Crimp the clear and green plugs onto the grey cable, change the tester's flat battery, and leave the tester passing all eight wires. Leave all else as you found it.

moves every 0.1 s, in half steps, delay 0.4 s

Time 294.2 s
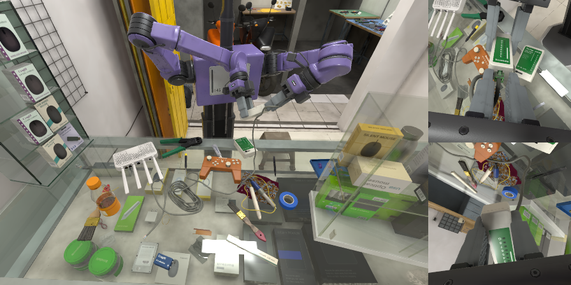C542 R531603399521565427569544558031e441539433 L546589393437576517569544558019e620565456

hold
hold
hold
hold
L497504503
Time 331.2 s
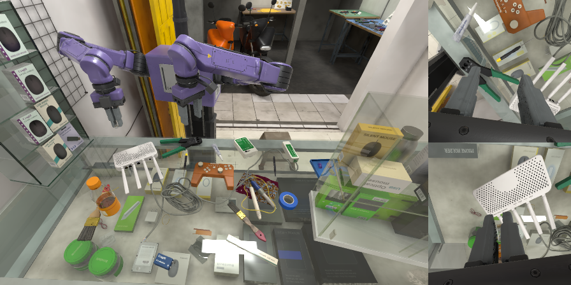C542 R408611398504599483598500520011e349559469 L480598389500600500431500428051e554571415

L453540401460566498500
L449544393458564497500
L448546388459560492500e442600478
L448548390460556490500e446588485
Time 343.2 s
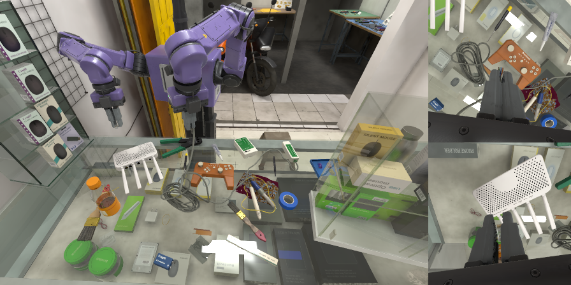C542 R408611398504599483598500520011e349559469 L481588367493599513590500545004e519533436

B447500503
B446500502
B453500502
B466500501
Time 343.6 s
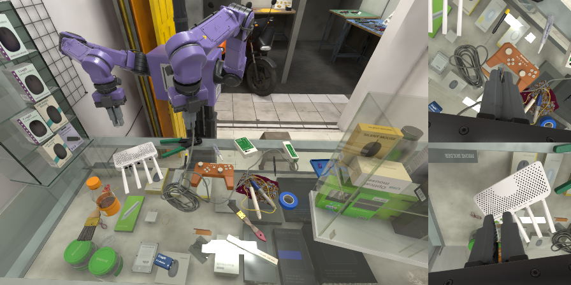C542 R408612402504599484598499519011e351559476 L481589370494599514590500544004e521533442

B484500501
hold
hold
hold
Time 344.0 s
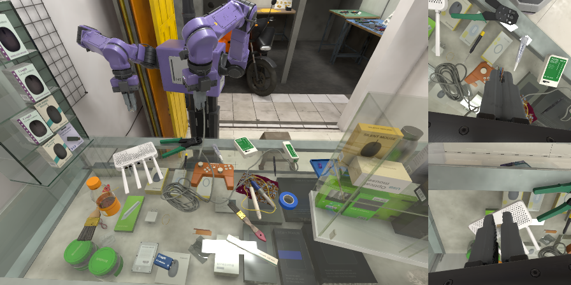C542 R415610427503598482598500519011e356559496 L488587396493599512590501544004e526533463

hold
L501494510
hold
hold
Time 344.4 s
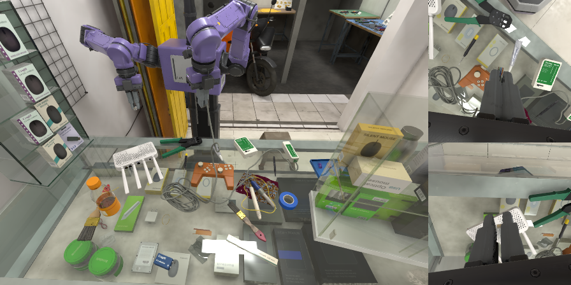C542 R416611428504599484598500520011e357559499 L489589397493599513589500545004e527533467

hold
hold
hold
hold
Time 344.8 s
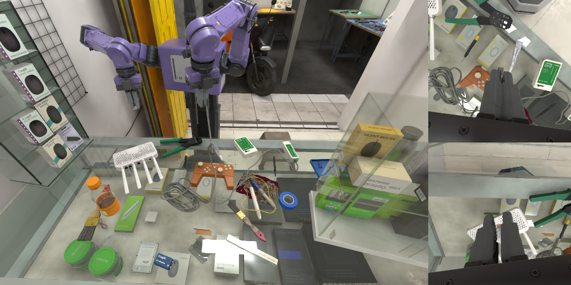C542 R416610429504598483598500520011e357559500 L489588398493599512590501544004e527533467

hold
hold
hold
hold
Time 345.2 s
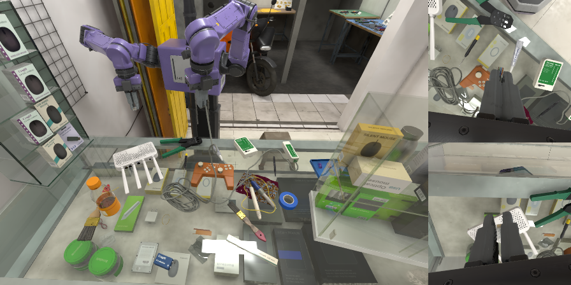C542 R415611429504599483598500519011e357559500 L489588398493599513590500544004e527533467

R533506491492484494500 L472516495508482506500
R567512480484468488500 L442532492516466512500
R598518470477458485500e513528462 L415552498521458515500
R610520461477458485500e520530451 L406558506521462515500
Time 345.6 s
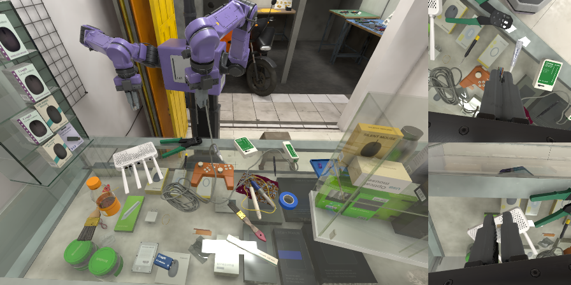C542 R415611429504599483598500520011e357559500 L489588398493599513590500544004e527533467

R617516457476460486500e533528444 L416554520513472511500
R619510456474460486500e539526444 L438542531508482506500
R616500455472460487500e542526446 L466524528
R612492454472462489500e544524449 L486510516
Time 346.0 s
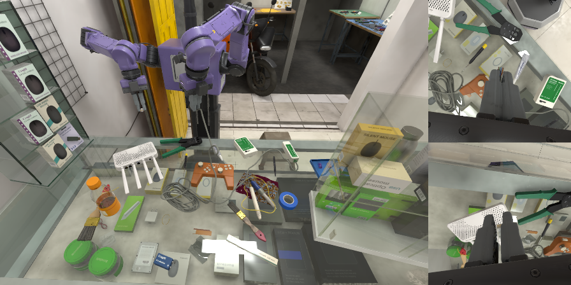C542 R425612426512597477594497534011e358562497 L480593397486597518581501558004e523536463

R593484453479472491500e546518455
R569482455486482493500e544510464
R539486469e527506478 L501500498
hold
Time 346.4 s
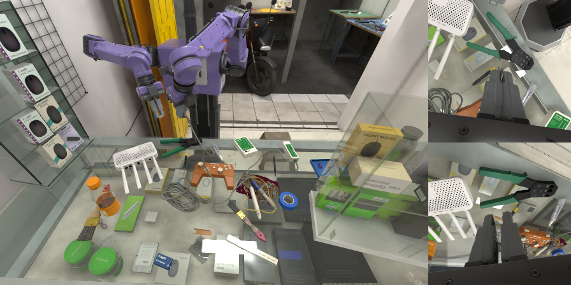C542 R445615418526591468582497557011e365566487 L468601401479595522573500569004e519537462

hold
hold
hold
hold
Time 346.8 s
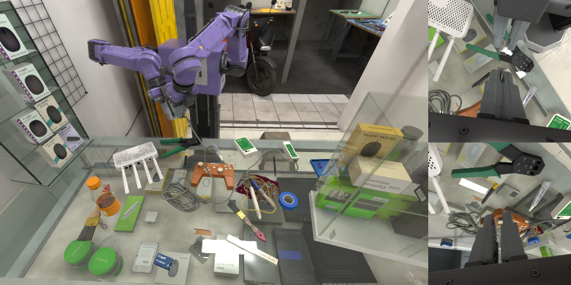C542 R459612410534587464574499568011e372568480 L468602401478595522573501569004e519537462

L496504501505510497500
L489508507508520492500
L484510510511528489500
L484510508511526487500
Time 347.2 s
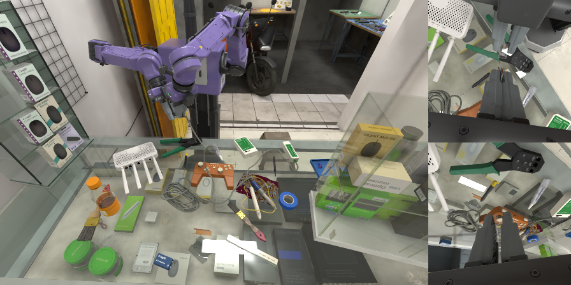C542 R459612410535586463574500568011e372569479 L468602401478595522573501569004e519537462

L491508504508518492500
L497504503
L499502504
R502498501 L498502507
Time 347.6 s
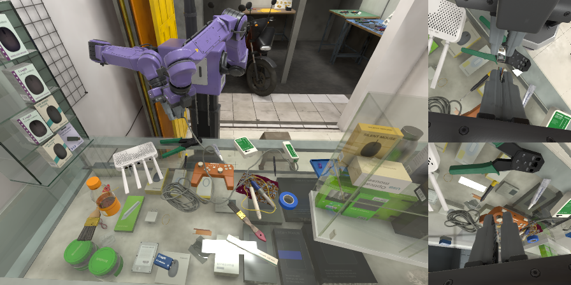C542 R460612410534586463574500568011e372569479 L466603402486595529580494559004e515542458

L495502503
L493502498
L495500497497494503500
L500502500495486505500
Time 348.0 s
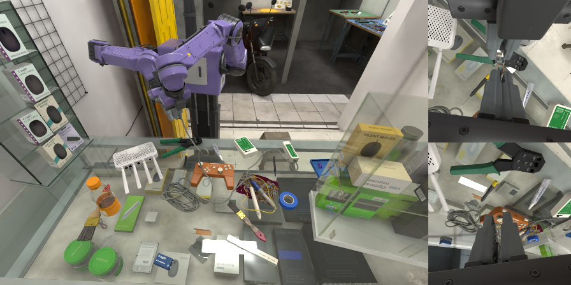C542 R459612410534586463574500568011e372569479 L465604403490594532583490554004e513543457

L503500503492482508500
L505498505492480508500
L503498505492482508500
L501500504493482506500
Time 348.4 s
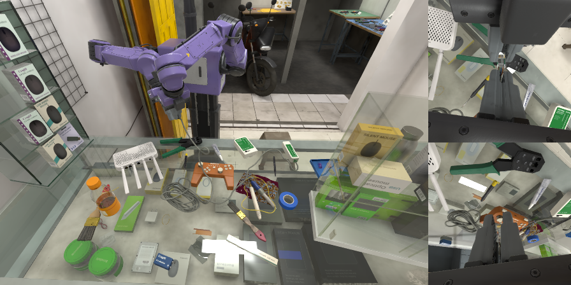C542 R459612410534586463574500568011e372569479 L464604403489594531582491556004e514542458

L499502504495488505500
L497502505
L497502505
L498502507
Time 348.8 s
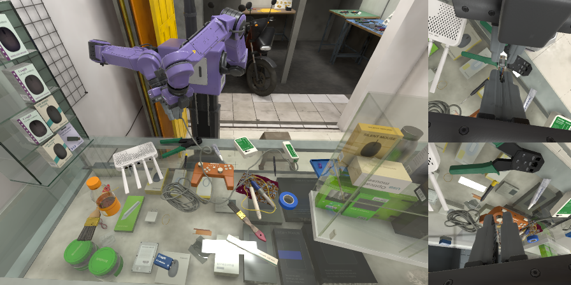C542 R460612410534586463574500568011e372569479 L465604404481595525575498566004e517538462

L496504507
L494506508
L492506508
L492506508
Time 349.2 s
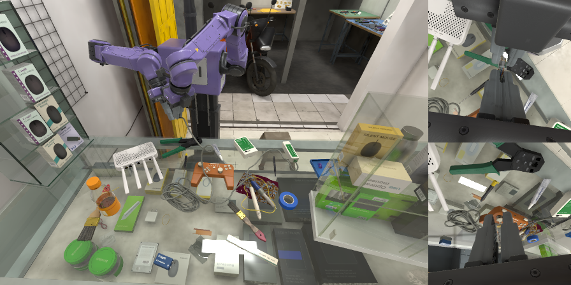C542 R460612410534586463574500568011e373569479 L464605405478595523573500569004e518536464

L492506508
L492506510
hold
hold
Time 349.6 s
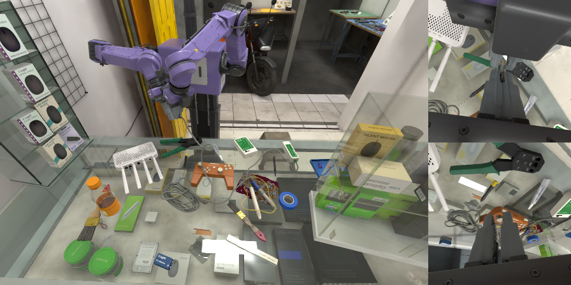C542 R460612410534586463574500568011e373569479 L463606406478595523573500569004e517536464

hold
hold
R502500499500500500523
hold
